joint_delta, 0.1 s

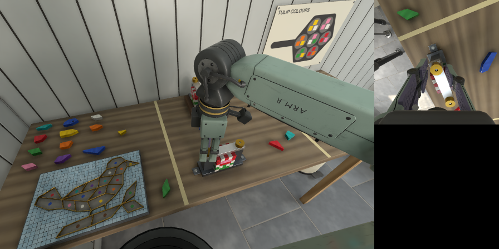R joints 105 110 -65 132 -59 93 142, 488 -164 104, 0 0 -100, 94 -34 0, 37. Torso joints 614. Base. Camera 233 -24 486, 67 -21 -71, -30 -95 0

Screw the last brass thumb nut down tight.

R500501501499501501500533 B500500500
